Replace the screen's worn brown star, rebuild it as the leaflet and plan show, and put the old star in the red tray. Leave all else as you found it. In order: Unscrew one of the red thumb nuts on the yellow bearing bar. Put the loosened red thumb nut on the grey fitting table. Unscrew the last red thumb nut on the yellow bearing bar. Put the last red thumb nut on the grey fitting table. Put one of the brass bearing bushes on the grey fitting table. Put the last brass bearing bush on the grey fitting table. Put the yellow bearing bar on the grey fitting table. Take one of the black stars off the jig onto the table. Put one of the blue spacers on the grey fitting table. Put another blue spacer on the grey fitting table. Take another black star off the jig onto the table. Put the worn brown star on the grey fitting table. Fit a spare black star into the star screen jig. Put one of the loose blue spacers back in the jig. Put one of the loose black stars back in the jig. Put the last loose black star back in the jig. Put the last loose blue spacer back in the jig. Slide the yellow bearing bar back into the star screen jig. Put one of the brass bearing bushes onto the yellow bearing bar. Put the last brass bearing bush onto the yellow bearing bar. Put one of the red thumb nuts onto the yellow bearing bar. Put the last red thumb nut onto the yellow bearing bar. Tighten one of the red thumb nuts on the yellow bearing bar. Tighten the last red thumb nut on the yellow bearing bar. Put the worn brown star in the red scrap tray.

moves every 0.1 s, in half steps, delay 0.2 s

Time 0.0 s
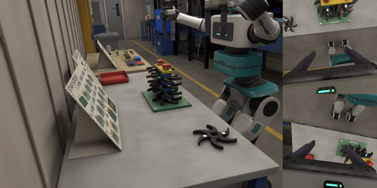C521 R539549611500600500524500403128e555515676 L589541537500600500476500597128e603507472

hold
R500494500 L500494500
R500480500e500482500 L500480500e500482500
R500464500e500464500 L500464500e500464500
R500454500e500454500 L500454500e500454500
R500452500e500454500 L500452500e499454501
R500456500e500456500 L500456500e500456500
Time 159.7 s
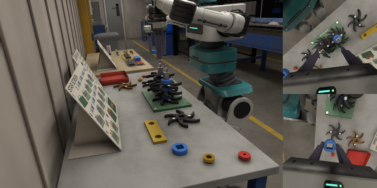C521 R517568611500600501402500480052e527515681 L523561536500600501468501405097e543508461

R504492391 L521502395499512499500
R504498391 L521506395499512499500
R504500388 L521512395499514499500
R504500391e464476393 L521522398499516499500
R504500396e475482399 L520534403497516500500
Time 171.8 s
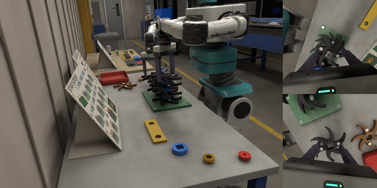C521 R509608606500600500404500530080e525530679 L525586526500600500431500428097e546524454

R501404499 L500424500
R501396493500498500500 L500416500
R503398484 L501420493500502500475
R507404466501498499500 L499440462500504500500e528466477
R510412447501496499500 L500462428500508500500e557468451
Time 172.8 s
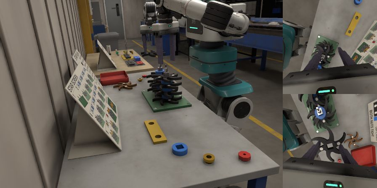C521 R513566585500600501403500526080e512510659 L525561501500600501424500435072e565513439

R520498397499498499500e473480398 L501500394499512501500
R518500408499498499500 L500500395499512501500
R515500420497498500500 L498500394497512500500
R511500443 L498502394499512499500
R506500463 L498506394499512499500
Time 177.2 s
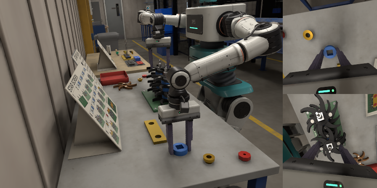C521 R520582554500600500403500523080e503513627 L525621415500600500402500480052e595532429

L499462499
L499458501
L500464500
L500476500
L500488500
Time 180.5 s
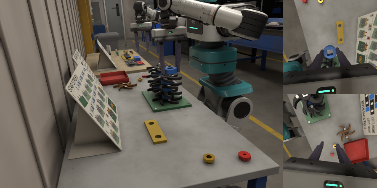C521 R495566615500600499403500523054e528517681 L525565479500600499402500479052e580519432

R473580567 L500500608
R479590554 L500500608e423484544
R485598540 L502500609e424478552
R489598528 L502500603
R492592515 L500500594
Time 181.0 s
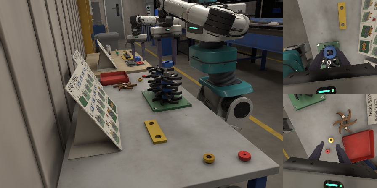C521 R488592633501600500403501523054e537525689 L525565511500600499402500480052e558515444

R496574507 L500500572
R499552501 L499500550
R500528500 L499498528
R500510500 L501500511
L501500501
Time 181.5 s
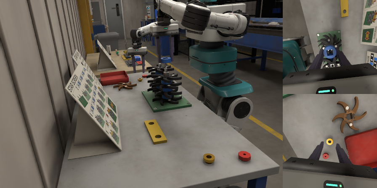C521 R487606635500600500403500523054e538529689 L525565526500600500402500479052e546512455

R501500499
hold
hold
hold
R500520500e494494497 L500518500
R501538499e494504495 L500536500500502500500
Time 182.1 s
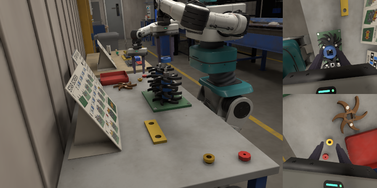C521 R487607635500600500403500523054e538529690 L525565526500600500402500480052e546512455

R500540500e496512496 L497546500
R500538500e496510496 L500548500
R500532500e496508496 L500540500
R500526500500500500460e496508496 L500526500
R500516500501500501460e497504497 L500522500
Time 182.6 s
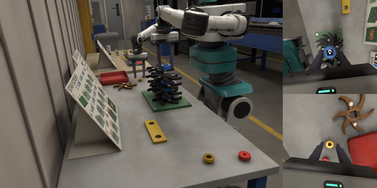C521 R487617635500600500403500523054e537531688 L525576526500600500402500480052e546518454

R500506500500500500460 L500522500
R500500500500500500500 L500524500
R500500500500500500460 L500524500
R500500500500500500490 L500516500
R500500500500500500490
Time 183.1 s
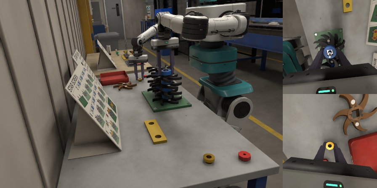C521 R487619635500600500403500523033e536531688 L525583526500600500402500480052e546521454

R500500500500500500490
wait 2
R500498500
R500488500
R500474500
R500462500
R500456500
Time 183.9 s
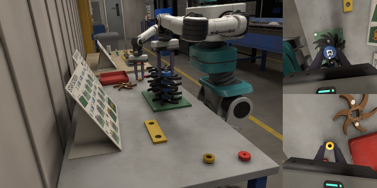C521 R487617635500600500403500524033e537531688 L525583526500600500402500480052e546522454

R500464500
R500476500
hold
R500496500
hold
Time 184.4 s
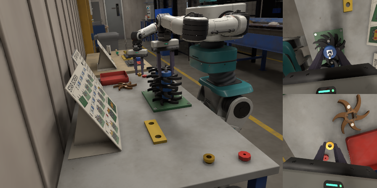C521 R487608635500600500403500523033e538529689 L525583526500600500402500480052e546522454

hold
hold
L500502500500500500519
hold
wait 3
R500500500
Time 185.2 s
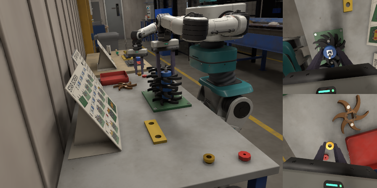C521 R487608635500600500403500523033e538529689 L525583526500600500402500480071e546522454

L500490500
L500474500
L500452500
L500434500
L498426493500500500503
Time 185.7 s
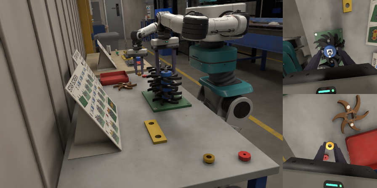C521 R487608635500600500403500523033e538529689 L525575526500600500402500480071e546519454

L495424482
L488442457e528470477
L480472426e551474457
L474494407500500500503e562488448
L472500400500500500496
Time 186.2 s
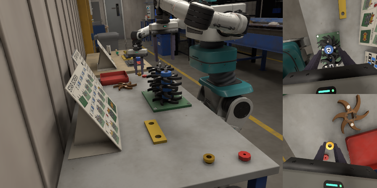C521 R487608635500600500403500523033e538529689 L523561517500600500402500480074e552510449

L472500400
L470500401
L472502400497500500506
L472506400
L472514402
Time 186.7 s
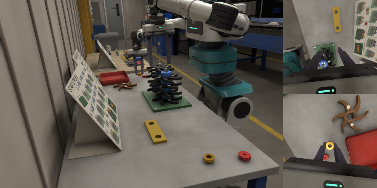C521 R487608635500600500403500523033e538529689 L515561490500600501402500481070e567514438

L472526405
L474540409
L477554418
L480568429
L483582441e518520492
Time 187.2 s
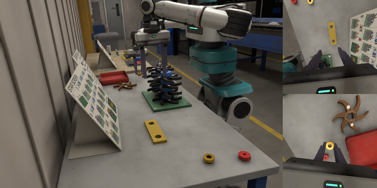C521 R487608635500600500403500523033e538529689 L508570464500600500402501481070e574520434

L486592455
L490596467
L493594478
L495584488
L498566496
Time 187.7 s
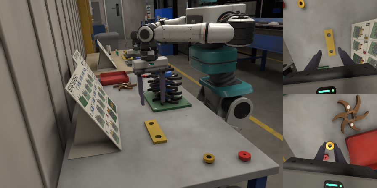C521 R487608635500600500403500523033e538529689 L504595453501600500402501481070e577527433

L500546500
L500526500
hold
hold
L500500500
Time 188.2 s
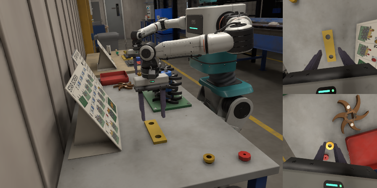C521 R487608635500600500403500523033e538529689 L504606452500600500402500481070e576530433

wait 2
L500516500
L501534499
L501546499
L500544500
L500538500
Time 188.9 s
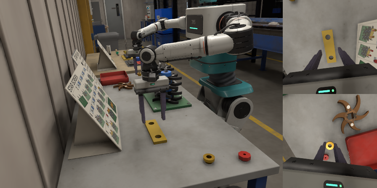C521 R487608635500600500403500523033e538529689 L504611452500600500402500480070e576532433

L500532500
L500528500
L500522500
L500514500
hold
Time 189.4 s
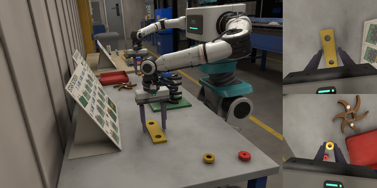C521 R487608635500600500403500523033e538529689 L504620452500600500402500480070e575535434

hold
L500498500500500500460
L500498500500500500460
L500500500500500500460
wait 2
L500500500500500500460
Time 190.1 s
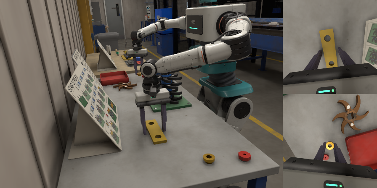C521 R487608635500600500403500523033e538529689 L504621452500600500402500481062e575536434

L500498500501500501490
L500488500501500501490
L500474500500500500490
L497460500
L500454500
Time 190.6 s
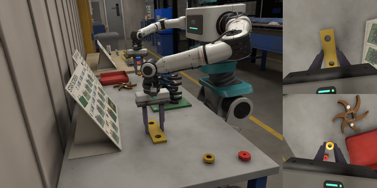C521 R487608635500600500403500523033e538529689 L504620452500600500402500481051e576535434

L500460500
L500474500
L500488500
hold
hold
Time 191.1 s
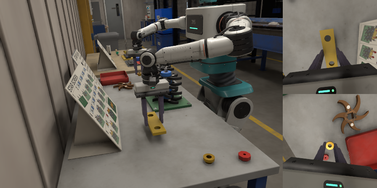C521 R487608635500600500403500523033e538529689 L504611452500600500402500480051e576532433

L500472503
L502442504
L503414511
L504400522
L506396535
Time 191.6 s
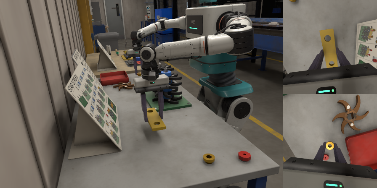C521 R487608635500600500403500523033e538529689 L504603452500600500402500480051e577529433

L510402549
L513412563
L516424576
L518438588e472474513
L520450598e466472518
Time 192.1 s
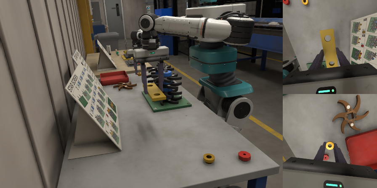C521 R487608635500600500403500523033e538529689 L507575468500600500402500480051e573522434

L521462602
L523472604
L521482605
L522488608
L522494611
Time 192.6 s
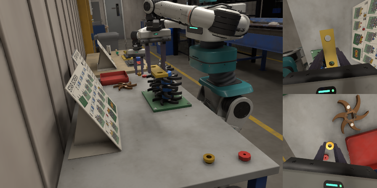C521 R487608635500600500403500523033e538529689 L513566492500600499402500480051e562516441

L520496609e443478551
L522498608
L523498606
L521498599
L518498585
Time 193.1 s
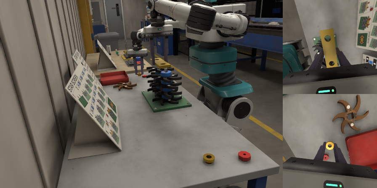C521 R487608635500600500403500523033e538529689 L519565525500600499402500480051e546511456

L512500562
L508500539
L504498520
hold
hold
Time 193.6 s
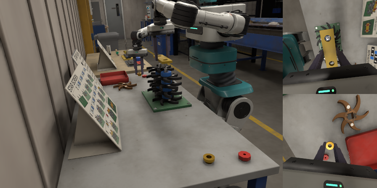C521 R487608635500600500403500523033e538529689 L523565540500600500402500480051e538509467

hold
hold
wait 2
L500516500
L500532500500498500500
L500542500
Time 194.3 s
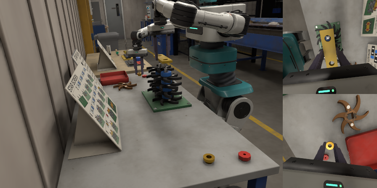C521 R487608635500600500403500523033e538529689 L523567540500600500402500480051e538510467

L501542499
L501532499
L500520500
L500516500
L500514500
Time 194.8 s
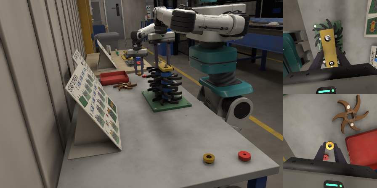C521 R487608635500600500403500523033e538529689 L522576540500600500402500480051e538515466

L500508500
hold
hold
L500502500500500500518
hold
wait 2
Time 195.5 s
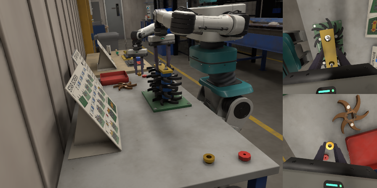C521 R487608635500600500403500523033e538529689 L522578540500600500402500480051e537516466

R500496500 L500498500
R500474500 L500480500
R501446496e503480503 L500458500e500490500
R504420490 L501438496e507464498
R509404481 L504428487500500500484
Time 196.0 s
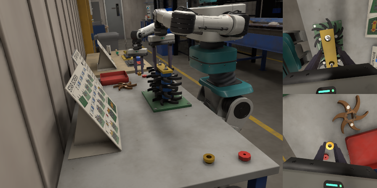C521 R487602634500600500403500523033e538527690 L522573540500600500402500480069e537515467

R514400469 L507442456
R517404457 L514468418
R522414439 L517488397
R527424428 L518498393
R531438420e454464459 L519502391
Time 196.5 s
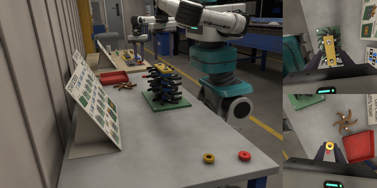C521 R491579626499600500403499524033e533521686 L524561527499600500402499480061e548510454

R535450413 L519502391
R537462407 L518500390
R538472403 L517500391
R538480400 L518500393e592514457
R538488400 L518500393e594510464
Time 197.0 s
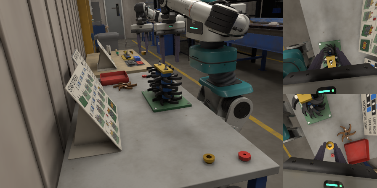C521 R500565603500600501403500524033e519513671 L529561498500600501402500480053e572516436

R540494399 L518500390
R540498399 L517500391
R541500400 L518500393
R540500401e476478406 L518500393
R535500410e485478412 L518502393
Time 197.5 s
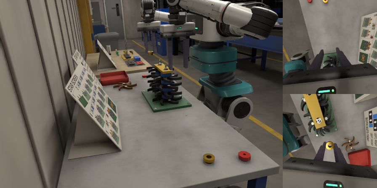C521 R512562573500600501403500524033e507507646 L535561465500600501402500480053e595520429

R530500422 L519504391
R522500442 L518508393
R515500462 L517512394
R508500483 L515522396
R501498496 L515532396
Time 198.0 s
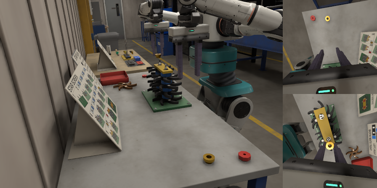C521 R519563555500600501403500523033e505503627 L539563438500600501402500480053e610523428

L516544401
L515554409
L511568419
L509582430
L507594444
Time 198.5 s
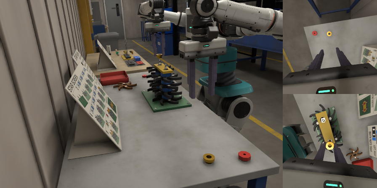C521 R520562554500600500403500523033e505503627 L544574412500600501402500480053e615524429

L502598459
L500596473
L499586486
L498564496
R500500500 L499540499
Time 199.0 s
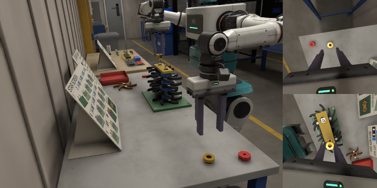C521 R520562554500600500403500523033e505503627 L546599399501600500402501480053e614526429

L499520501
hold
hold
hold
hold
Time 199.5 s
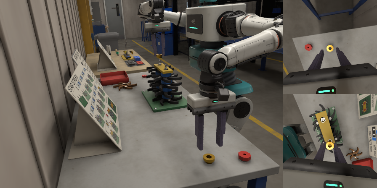C521 R520562554500600500403500523033e505503627 L546607399500600500402500480053e614526429

R500518500 L499518501
R499534499 L497538500
R499538499 L497544500
R500534500 L499538501
R501526501 L499532501
R500520500 L500526500
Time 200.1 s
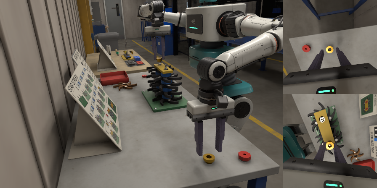C521 R519569553500600500403500524033e504507627 L545614399500600500402500480053e612528428

R500520500 L501516499
R500520500
R500514500
hold
L500500500500500500460
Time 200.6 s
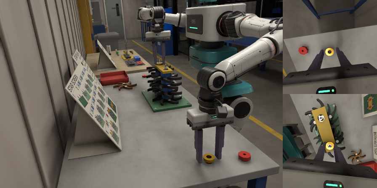C521 R519575554500600500403500523033e503510627 L545619399500600500402500480053e611528428

L500500500500500500460
L500500500500500500460
L500500500500500500460
L500500500500500500465
hold
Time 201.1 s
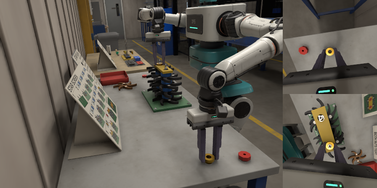C521 R519575554500600500403500523033e503510627 L545619399500600500402500480035e611528428

L500498500
L500488500
L499474501
L499462501
L500458500
L499464499
L499476499
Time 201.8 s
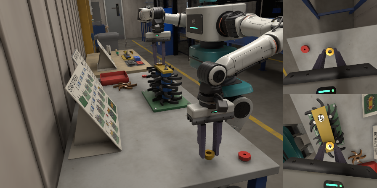C521 R519575554500600500403500523033e503510627 L545611400500600500402500480035e613527429

L500488500
L500496500
hold
hold
R500504500500500500521
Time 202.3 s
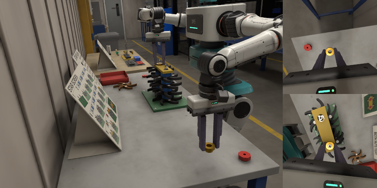C521 R519575554500600500403500523033e503510627 L545608399500600500402500480035e613527429

hold
hold
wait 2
R500502500
R500492500 L499486501
R500474500 L500460503
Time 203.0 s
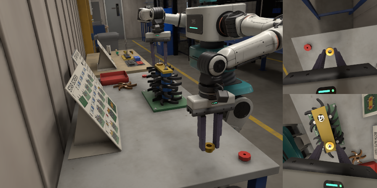C521 R519575554500600500403500523054e503510627 L545608399500600500402500480035e613527429

R497450506 L499430507
R495432517500498500503 L497406516
R491442543500492500500 L495398530
R483470576500486500500 L494400543
R477492600500482500495 L491408559
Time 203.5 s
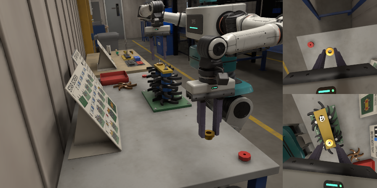C521 R519564556500600500402500522054e505504632 L545591402499600500402499480035e616525429

R476500608500482500500 L487418574
R476500608500482500500 L486432587
R476500605503480500505 L485444594
R476500605503480500500e548518594 L483458600
R475502606503482500500 L483470606
